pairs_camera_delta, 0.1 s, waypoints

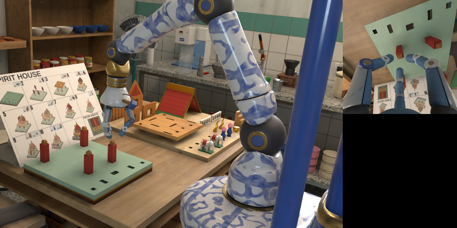R -181 56 1166, -11 94 31, -98 -5 -21, 32, tips 0 -24 147, 21 12 146, -21 12 146. Base. Camera 555, 8 -95 -30

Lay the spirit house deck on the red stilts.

position x=+1 y=-10 z=-3 rotation rx=+0.0 ry=-0.7 rz=-0.6 grip=+1 thumb thumb_x=+0 thumb_y=+1 thumb_z=+0 index index_x=+0 index_y=+0 index_z=+0 middle middle_x=+0 middle_y=+0 middle_z=+0 | base forward=+0 left=+0 turn_left=+0.0
